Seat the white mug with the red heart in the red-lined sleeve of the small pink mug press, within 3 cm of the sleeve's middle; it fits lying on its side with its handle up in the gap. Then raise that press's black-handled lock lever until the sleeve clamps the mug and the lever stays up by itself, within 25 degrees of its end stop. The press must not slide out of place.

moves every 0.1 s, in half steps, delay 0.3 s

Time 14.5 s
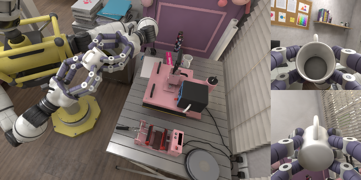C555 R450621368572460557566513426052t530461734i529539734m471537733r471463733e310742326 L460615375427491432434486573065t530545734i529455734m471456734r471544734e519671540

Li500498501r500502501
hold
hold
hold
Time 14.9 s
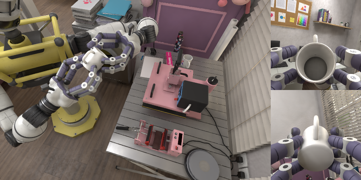C555 R450622368572461557566513426052t530461734i529539734m471537733r471463733e310742325 L460615375427491432434486574085t530555735i529445734m471445735r471555734e519671540

L502498502
L509490506
L517482513
L526474519
L533466524
L535464524
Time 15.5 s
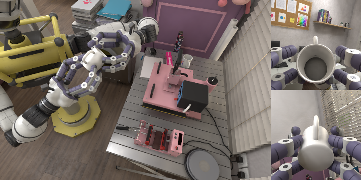C555 R450622368572461557566513426052t530461734i529539734m471537733r471463733e310742325 L461613376427491432434486574085t530555735i529445735m471445735r471555735e519671540

L533464522
L524474518
L516484511
L507492505
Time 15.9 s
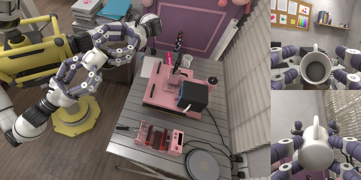C555 R450622368572461557566513426052t530461734i529539734m471537733r471463733e310742325 L469606382427492432434486573085t530555735i529445735m471445735r471555735e518671541

hold
hold
hold
R499502494500500502500 L501504494501500496500t500493500i500506500m500506500r500494500
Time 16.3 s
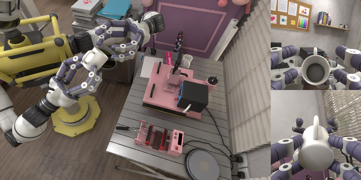C555 R450622368572461557566513426052t530461734i529539734m471537733r471463733e310742325 L471603383427492432434486574085t530555735i529445735m471445735r471555735e518670541

R499508484499500504500 L501506485502500491500t500487500i500512500m500512500r500488500
R498514468496500509500 L501510473505498485500t500487500i500512500m500512500r500488500
R498520456494500513500 L501512465510496478500t500487500i500513500m500513500r500488500
R498524445493500516500 L502514455511496471500t500487500i500513500m500513500r500488500
R498532437489500518500 L502518449512496465500t500487500i500513500m500513500r500488500
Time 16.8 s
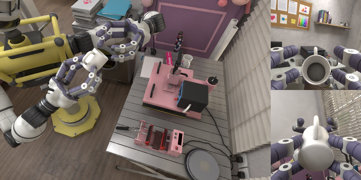C555 R450623366573462557565514426052t530461734i529539734m471537733r471463733e309742324 L471604382427494432433488573072t530548735i529450735m471450735r471549735e519670539

R497532433489500518500 L502522445514494465500t500494500i500512500m500512500r500488500
R498530435490500520500i501465487m501470490r501531489 L500520447514494465500t500495500i500506500m500506500r500495500
R498530437490500520500 L500518447512494465500i500505500m500504500r500495500
R500532435490502520500 L499518443514494465500t500493498i500507498m500507498r500494498
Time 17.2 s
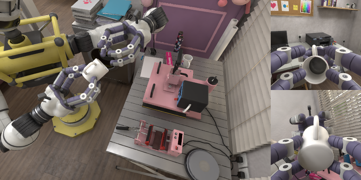C555 R450629355577474559564517425052t530461734i529539734m471537733r471463733e303735315 L472608373429514431430497571039t530531735i529467735m471467735r471534735e525665527

R498532435492502520500e481458467 L495516442514494465500t500499500i500502500m500502500r500497500e518456411
R499528439491502518500 L491514441514494465500
R499528441491502518500 L488512439514492465500
R499528439491502518500 L484514436514492465500m500499500
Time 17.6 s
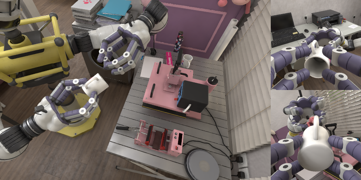C555 R449637341579490561561521424052t530461734i529539734m471537733r471463733e297725305 L473614361438538431428508569024t530525735i529475735m471475735r471526734e531659508

R497528442491502518500 L482512436514492465500i500499500
R499528443489502518500 L482512436514492465500
R499528443489502518500 L479512435514492465500e483432403
R499526443491502518500 L479512435515492462500e475424403
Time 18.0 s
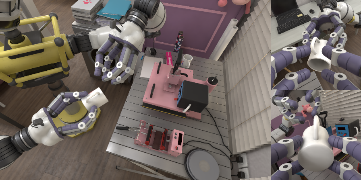C555 R449644327579504561558524423052t530461734i529539734m471537733r471463733e294717299 L471618347453559434429519568024t530525735i529476735m471475735r471525735e533648487

R497526443491502516500 L479514435514492465500e470428406
R500526445491502516500 L480516437514492465500
R500526449491502518500i501465487m501470490r501531489 L480522437514494465500
R499522453493504516500i501465487m501470490r501531489 L478524439514494465500
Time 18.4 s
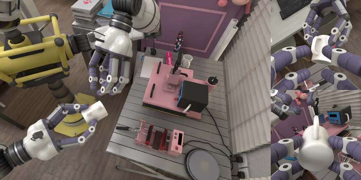C555 R448652315577519561555527421052t530461734i529539734m471537733r471463733e293706295 L469622334473576440433529568025t530525735i529475735m471475735r471525735e530633465

R499516462492504512500i501465487m501470490r501531489 L480524449512494467500
R498516468494502509500i501465487m501470490r501531489 L482522457509494474500
R500510478495502507500i501465487m501470490r501531489 L486518470506496480500
R502506487497504505500t499524492i501465487m501470490r501531489 L492512481504498487500
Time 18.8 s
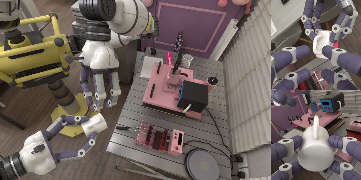C555 R448659302574532559552529420052t530461734i529539734m471537733r471463733e294694292 L465627319499587450439539569025t530525735i529475735m471475735r471525735e520618441

R501502496i501465487m501470490r501531489 L497506493
Ri501465487m501470490r501531489 L498502498500500498500
Ri501465487m501470490r501531489
R498498498500500500500i501465487m501470490r501531489 L500500500
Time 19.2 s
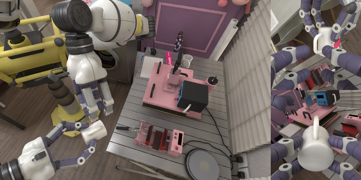C555 R448661298573537558550529419052t530461734i529539734m471537733r471463733e295691292 L463630313511589455442542570025t530525735i529475735m471475735r471525735e515614434

Ri502465487m502470490r502531489
R500498500i502465487m502470490r502531489
Ri502465487m502470490r502531489
Ri502465487m502470490r502531489 L500504498
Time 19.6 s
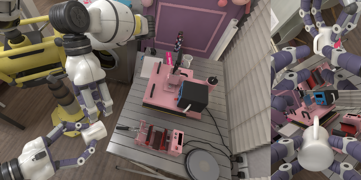C555 R448661298573537557549529418052t530461734i529539734m471537733r471463733e294691291 L463630313511589455443543570025t530525735i529475735m471475735r471525735e515613433

Ri502465487m502470490r502531489 L501512494
Ri502465487m502470490r502531489 L504524487500500502500e504508499
R500498500i502465487m502470490r502531489 L508538478503500504500e505514495
Ri502465487m502470490r502531489 L509546474e504516491
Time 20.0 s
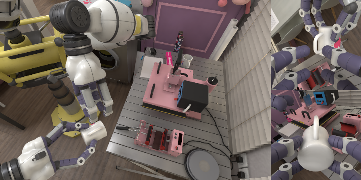C555 R448661298573537557549529418052t530461734i529539734m471537733r471463733e295691291 L463631313511588455443543570025t530525735i529475735m471475735r471525735e515614434

Ri502465487m502470490r502531489 L507548474
Ri502465487m502470490r502531489 L504540479500500502500
Ri502465487m502470490r502531489 L503530485
Ri502465487m502470490r502531489 L502520489
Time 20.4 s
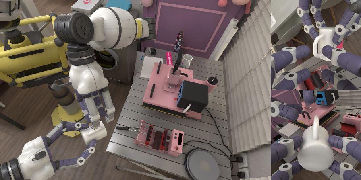C555 R448661298573538557549529418052t530461734i529539734m471537733r471463733e295691291 L465640308510589456442541571025t530525735i529475735m471475735r471525735e516617432

Ri502465487m502470490r502531489 L501512494
Ri502465487m502470490r502531489 L502506498
Ri502465487m502470491r502531490
Ri502465487m502470491r502531490
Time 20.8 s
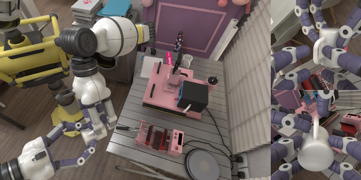C555 R448661298573538557549529418052t530461734i529539734m471537733r471463733e295691291 L465645305509590457442540571025t530525735i529475735m471475735r471525735e517619430

Ri502465487m502470491r502531490
Ri502465487m502470490r502531490
Ri502465487m502470490r502531490 Lt500494500i500506500m500505500r500495500
Ri502465487m502470490r502531490
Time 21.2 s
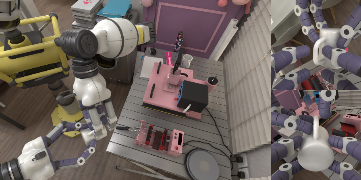C555 R448661298573537557549529418052t530461734i529539734m471537733r471463733e295691291 L466646304509590456442540571025t530525735i529475735m471475735r471525735e517620431

Ri502465487m502470490r502531490 Lt500494500i500506500m500505500r500495500
Ri502465487m502470490r502531490 Lt500494500i500506500m500505500r500495500
Ri502465487m502470490r502531490 Lt500494500i500506500m500505500r500495500
Ri502465487m502470490r502531490 Lt500499500i500506500m500505500r500494500
Ri502465487m502470490r502531490 Lt500500499i500501499m500505500r500494500
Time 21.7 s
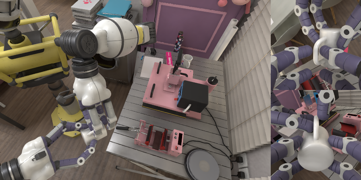C555 R448661298573537557549529418052t530461734i529539734m471537733r471463733e295691291 L466646304509590456442540571012t530518735i529481735m471480735r471520735e517620431

Ri502465487m502470490r502531490 Lm500505500r500494500
Ri502465487m502470490r502531490 Lm500505500r500495500
Ri502465487m502470490r502531490 Lt500493498i500510497m500506497r500494497
Ri502465487m502470490r502531490 Lt500484493i500523490m500519490r500481490
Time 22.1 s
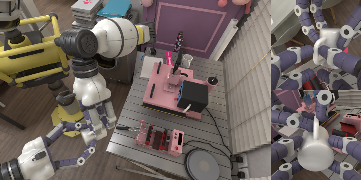C555 R448661298573537557549529418052t530461734i529539734m471537733r471463733e295691291 L466646304509589456442540571008t530517735i529484736m471485735r471514735e517620431

Ri502465487m502470490r502531490 Lt500476489i500535483m500530483r500469483
Ri502465487m502470490r502531490 Lt500475488i500537481m500532482r500468482
Ri502465487m502470490r502531490 Lr500468482
Ri502465487m502470490r502531490
Ri502465487m502470490r502531490
Ri502465487m502470490r502531490
Rt499512497i501482495m501485496r501516496
Rt500501500i500499500m500499500r500501500
Rt500498500i500502500m500502500r500498500
Rt500496500i500504500m500503500r500496500
Rt500490500i500510500m500511500r500489500
Rt500489500i500512500m500514500r500486500
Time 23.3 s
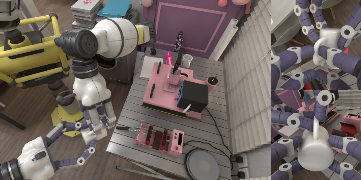C555 R448661298573537557550529418055t530460734i529540734m471538734r471461734e295691291 L466646304509590456442540571004t530515734i529485734m471490733r471509733e517620430

Rt500493500i500508500m500513500r500491500
Ri500503500m500505500
Rm500500501
hold
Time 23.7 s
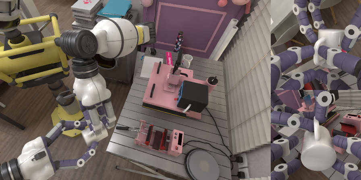C555 R448661298573537557550529418076t530449734i529551734m471551734r471449734e295691291 L466646304509590457442540571004t530515735i529486734m471490733r471509733e517620430

Rm500498500 L500498500
hold
R493498495
R486494490
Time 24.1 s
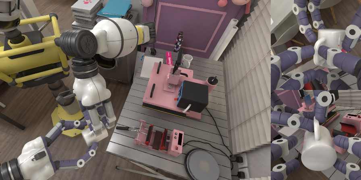C555 R448661298573537557550529418078t530448734i529552734m471553735r471448734e295691291 L466646304509590457442540571004t530516735i529486734m471490733r471509733e517620430

R474490481
R465488474 L500498502
R463492475496502499500 L509500502500498500500
R468502482494506499500 L522502500500496498500
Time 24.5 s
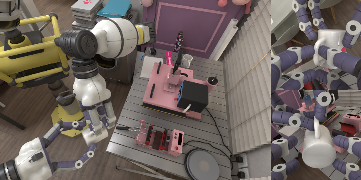C555 R446660296573537557549529418078t530448734i529552734m471552734r471448734e294691291 L466646304509590456442540571004t530516735i529486734m471490733r471509733e517620430

R478518492489512498500 L538510499499492496500
R493536505484518499500 L552520494499486494500
R505548517479522498500 L567530489498480490500
R510552522479524496500 L578538483497476486500
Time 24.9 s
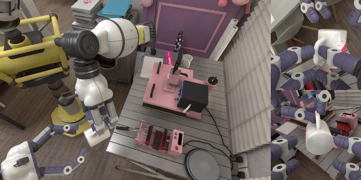C555 R438661291576539551545524414078t530448734i529552734m471552734r471448734e284693288 L470647304513589457440542569004t530516735i529486734m471490733r471509733e518621432

R512552522479522496500 L585544478499472484500e499502496
R512548520481518497500 L589548475499470482500
R507536517485514497500 L589550475497470482500
R504524511491510498500 L587552475497470482500
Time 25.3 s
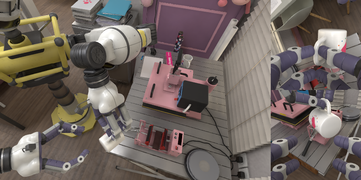C555 R440670294584544532531511405078t530448734i529552734m471552734r471448734e275699286 L485655301525588459434547559004t530516735i529486734m471490733r471509733e519623432

R503514506496506499500 L583558474497470482500
L574566474497472482500
L568572475497474482500t500474487i500535482
L558580475497476482500
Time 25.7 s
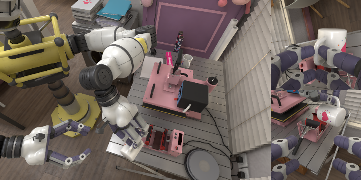C555 R442677296587545518520500402078t530448734i529552734m471552734r471448734e269703286 L506666296544583466429555543004t530516735i529486734m471490733r471509733e518625429

R500500500 L545582479497478484500
L533580483496482489500
L522566488496488491500
L513552493497494494500e497514486
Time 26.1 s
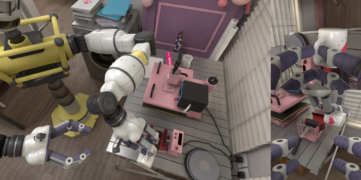C555 R442678296587545518520500402078t530448734i529552734m471552734r471448734e269703286 L521683291559577476428564529004t530515734i529486734m471490733r471509733e517630421

Re505506503 L506538497499498496500
L500520498498500498500
L498510498
hold
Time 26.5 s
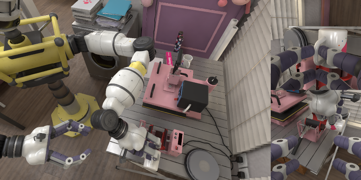C555 R442678296587545518520500402078t530448734i529552734m471552734r471448734e270704287 L526697289565573481430568522004t530515734i529486734m471490733r471509733e515636415

hold
hold
hold
hold
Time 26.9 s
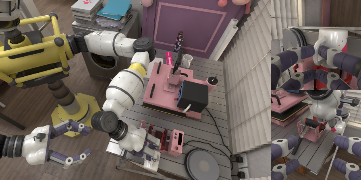C555 R442678296587545518520500402078t530448734i529552734m471552734r471448734e270704287 L526699289565573480430568522004t530515734i529486734m471490733r471509733e515637415

hold
hold
L498496502
hold
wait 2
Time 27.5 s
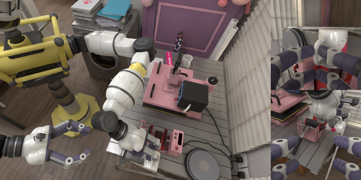C555 R442678296587545518520500402078t530448734i529552734m471552734r471448734e270704287 L526699289565573480430568522004t530515734i529486734m471490733r471509733e516637415

L503500504
L506502509
L512506518
L514506528
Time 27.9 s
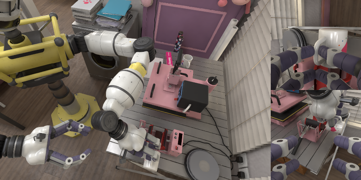C555 R442678296587545518520500402078t530448734i529552734m471552734r471448734e270704287 L526699289565573480430568522004t530515734i529486734m471490733r471509733e516637415

L515504536
L516500540500498502500
L517500546
L518498550
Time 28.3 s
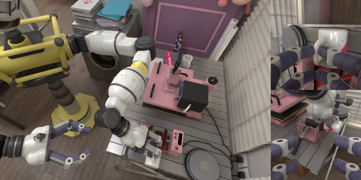C555 R442678296587545518520500402078t530448734i529552734m471552734r471448734e270704287 L528700294565573480430568522004t530515734i529486734m471490733r471509733e518638419

L519498555501500504500
L521498557
L521498555503500506500
L520500549
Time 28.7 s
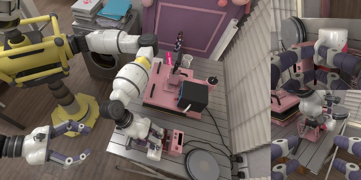C555 R442678296587545518520500402078t530448734i529552734m471552734r471448734e270704287 L532700304565573480430568521004t530515734i529486734m471490733r471509733e522639428

L520502541503498504500
L518504531501498504500
L516504519501498504500
L515504513503498504500
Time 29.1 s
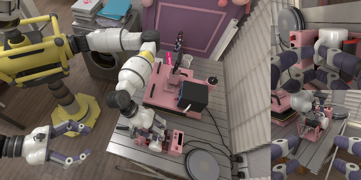C555 R442678296587545518520500402078t530448734i529552734m471552734r471448734e270704287 L536700316562576480428566523004t530515734i529486734m471490733r471509733e527640441

L512504508
L507504505500500502500
R500500500
hold
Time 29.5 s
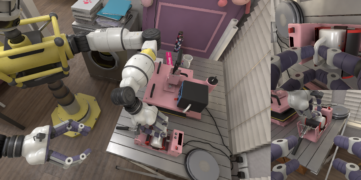C555 R442678296587545518520500402078t530448734i529552734m471552734r471448734e270704287 L540701320560577482426563523004t530515734i529486734m471490733r471509733e529642446

hold
R507504507500502502500t499505500i500494500m500494500r500505500 Lt500481491i500527488m500524488r500476488
R515510515500504502500t499511500i500488500m500488500r500511500 Lt500493497i500509496m500509496r500491496
R526520528499508504500t500511500i500488500m500488500r500511500 Lt500501500i500499500m500499500r500501500
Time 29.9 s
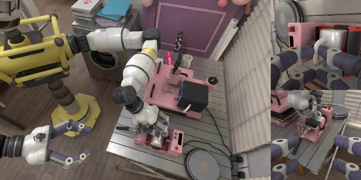C555 R442678296587545518520500402078t530448734i529552734m471552734r471448734e270704287 L540702320560578481426563523004t530515734i529485734m471490733r471509733e529642447

R536528538499512506500t500510500i500489500m500489500r500511500 Lt500503500i500498500m500497500r500503500
R548534548499516506500t500503499i500496499m500496499r500504499 Lt500505500i500496500m500496500r500504500
R556540557500518508500t500510497i500485496m500484496r500515496 L500500500t500515500i500487499m500485500r500516500
R556542559500520508500t500503499i500496499m500495499r500504499 L496494501t500511500i500487499m500485501r500516501
